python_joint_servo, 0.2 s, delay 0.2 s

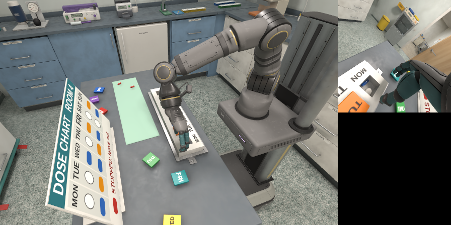R joints -39 26 -44 97 58 76 -113, 465 135 75, 2 1 -100, 1 100 1, 62, tips 13 1 104, 18 76 105, 3 76 106. Torso joints 496. Base. Camera 607 486 536, -22 -71 -67, -95 31 -2
arm.servo_j([-0.680, 0.452, -0.765, 1.687, 1.016, 1.318, -1.980])
arm.gripper.move(0.062)
arm.move_thumb(0.013, 0.001, 0.104)
arm.move_index(0.018, 0.076, 0.105)
arm.move_middle(0.003, 0.076, 0.106)
torso.move(0.496)
base.move(0.000, 0.000, 0.000)

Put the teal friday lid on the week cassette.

arm.servo_j([-0.727, 0.627, -0.689, 1.454, 1.110, 1.273, -1.786])
arm.move_thumb(0.013, 0.001, 0.105)
